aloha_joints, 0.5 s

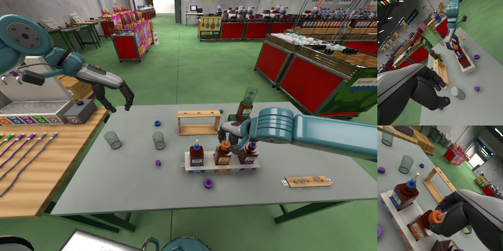R joints 94 37 -93 120 52 -66 60, 476 -63 948, 1 -1 -100, 86 50 0, 28, tips 16 25 124, 24 68 125, 6 68 125. L joints 109 78 -81 111 112 -72 -21, 440 310 1093, -1 0 -100, -57 82 0, 26, tips 15 -26 125, 23 -67 125, 6 -67 125. Torso joints 284. Base. Head 12 45. Camera 157 17 1342, 70 15 -70, 21 -98 0
[1.903, 1.364, -1.422, 1.936, 1.961, -1.264, -0.365, 0.27, 0.015, -0.026, 0.125, 0.023, -0.067, 0.125, 0.006, -0.067, 0.125, 1.633, 0.649, -1.615, 2.088, 0.913, -1.158, 1.045, 0.29, 0.016, 0.025, 0.124, 0.024, 0.068, 0.125, 0.006, 0.068, 0.125, 0.284, 0.000, 0.000, 0.000, 0.210, 0.778]

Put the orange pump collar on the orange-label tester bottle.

[1.904, 1.364, -1.421, 1.935, 1.961, -1.265, -0.364, 0.27, 0.015, -0.026, 0.125, 0.023, -0.067, 0.125, 0.006, -0.067, 0.125, 1.605, 0.372, -1.592, 2.008, 0.843, -1.796, 1.896, 0.14, 0.018, 0.040, 0.120, 0.022, 0.060, 0.123, 0.007, 0.062, 0.123, 0.283, 0.000, 0.000, 0.000, 0.210, 0.778]
